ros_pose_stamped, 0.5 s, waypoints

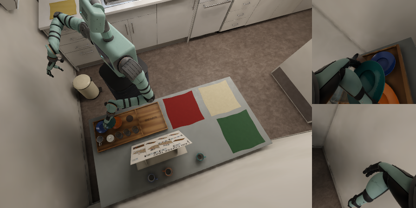R 398 -294 1137, 0 1 -100, 100 0 0, 72, tips 13 -3 105, 18 81 105, 3 82 106. L 332 231 923, 6 -1 -100, -93 -36 -5, 81, tips 13 19 98, 18 -97 99, 4 -93 103. Base. Camera 242 745 2066, -25 -31 -92, -75 66 -2
right_pose: {position: {x: 0.3984, y: -0.2938, z: 1.1372}, orientation: {x: -0.708, y: -0.707, z: -0.003, w: 0.002}}
right_gripper: {position: 0.0719}
right_thumb: {thumb_x: 0.0129, thumb_y: -0.0031, thumb_z: 0.1047}
right_index: {index_x: 0.0179, index_y: 0.0813, index_z: 0.1053}
right_middle: {middle_x: 0.0033, middle_y: 0.0816, middle_z: 0.1056}
left_pose: {position: {x: 0.3325, y: 0.2310, z: 0.9233}, orientation: {x: -0.823, y: 0.567, z: -0.027, w: 0.011}}
left_gripper: {position: 0.0806}
left_thumb: {thumb_x: 0.0131, thumb_y: 0.0187, thumb_z: 0.0984}
left_index: {index_x: 0.0184, index_y: -0.0971, index_z: 0.0993}
left_middle: {middle_x: 0.0044, middle_y: -0.0931, middle_z: 0.1033}
base: {forward: 0.0000, left: 0.0000, turn_left: 0.000}

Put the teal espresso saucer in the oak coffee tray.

right_pose: {position: {x: 0.3984, y: -0.2939, z: 1.1372}, orientation: {x: -0.708, y: -0.707, z: -0.004, w: 0.001}}
right_gripper: {position: 0.0721}
right_thumb: {thumb_x: 0.0130, thumb_y: -0.0030, thumb_z: 0.1047}
right_index: {index_x: 0.0179, index_y: 0.0814, index_z: 0.1053}
right_middle: {middle_x: 0.0034, middle_y: 0.0817, middle_z: 0.1056}
left_pose: {position: {x: 0.2775, y: 0.2477, z: 0.8987}, orientation: {x: -0.801, y: 0.597, z: -0.033, w: 0.006}}
left_thumb: {thumb_x: 0.0113, thumb_y: 0.0147, thumb_z: 0.0994}
left_index: {index_x: 0.0181, index_y: -0.0800, index_z: 0.1043}
left_middle: {middle_x: 0.0043, middle_y: -0.0826, middle_z: 0.1053}
